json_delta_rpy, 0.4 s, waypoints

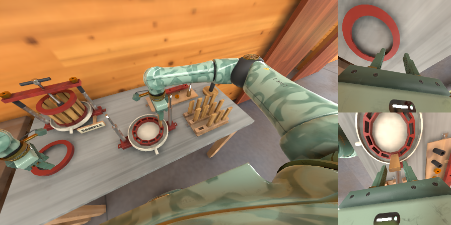R 476 -89 943, 1 0 -100, 100 10 1, 44. L 436 441 862, -1 1 -100, -81 -58 0, 50. Base. Camera 131 -24 1389, 59 -20 -78, -32 -95 0

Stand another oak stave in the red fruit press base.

{"right": {"position": {"x": -6.4, "y": -4.5, "z": 50.4}, "rotation": {"roll": 0.0, "pitch": -0.2, "yaw": -0.4}}, "left": {"position": {"x": 0.3, "y": -0.2, "z": -0.3}, "rotation": {"roll": 0.1, "pitch": -0.1, "yaw": 0.1}}}
